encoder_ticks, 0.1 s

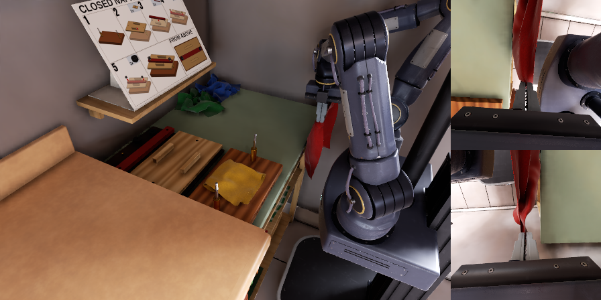R joints 4 -13 -10 123 -29 71 -93, 252 -354 157, -8 -8 -99, 100 -1 -8, 2. L joints -47 35 18 98 -16 69 -17, 255 -116 158, -7 0 -100, -100 0 7, 2. Torso joints 438. Base. Camera 161 797 680, 35 -71 -61, -89 -45 1
2095,1894,1935,3445,1717,2859,988,2,1516,2448,2252,3164,1862,2837,1852,2,438,0,0,2048

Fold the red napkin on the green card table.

2097,1965,1926,3432,1718,2803,1001,0,1542,2481,2238,3152,1843,2812,1825,0,438,0,0,2048
